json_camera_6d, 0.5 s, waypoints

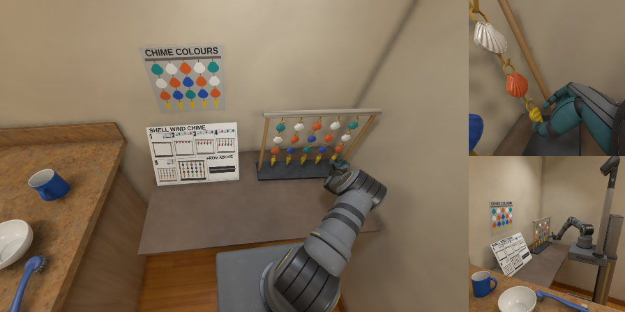R 511 22 939, -4 -45 89, 100 -4 2, 20, tips 13 17 105, 13 61 105, 6 37 62. Base. Head -7 49. Camera 820, 0 -66 -75
{"arm": {"position": [0.511, 0.022, 0.939], "rotation": [-0.024, -0.893, -0.449, 0.999, -0.039, 0.024], "gripper": 0.020, "thumb": [0.013, 0.017, 0.105], "index": [0.013, 0.061, 0.105], "middle": [0.006, 0.037, 0.062]}, "base": [0.000, 0.000, 0.000], "head": [-0.118, 0.848]}

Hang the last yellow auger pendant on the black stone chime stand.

{"arm": {"position": [0.516, 0.004, 0.801], "rotation": [-0.035, -0.893, -0.449, 0.997, -0.059, 0.041], "gripper": 0.029, "thumb": [0.013, 0.009, 0.105], "index": [0.013, 0.070, 0.105], "middle": [0.006, 0.037, 0.062]}, "base": [0.000, 0.000, 0.000], "head": [-0.118, 0.848]}
